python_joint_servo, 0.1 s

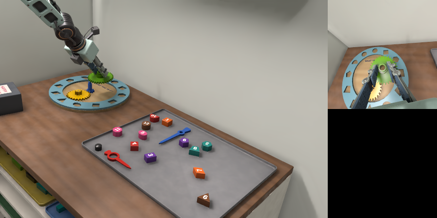R joints -26 45 -14 92 55 5 -43, 735 180 131, 65 12 -75, 16 -99 -1, 33. Torso joints 319. Base. Camera -129 -754 639, 72 51 -46, 61 -79 8
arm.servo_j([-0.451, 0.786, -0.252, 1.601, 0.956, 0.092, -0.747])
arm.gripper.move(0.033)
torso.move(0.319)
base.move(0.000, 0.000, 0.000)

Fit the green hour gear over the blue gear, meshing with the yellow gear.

arm.servo_j([-0.533, 0.820, -0.285, 1.556, 0.989, 0.094, -0.744])
arm.gripper.move(0.000)
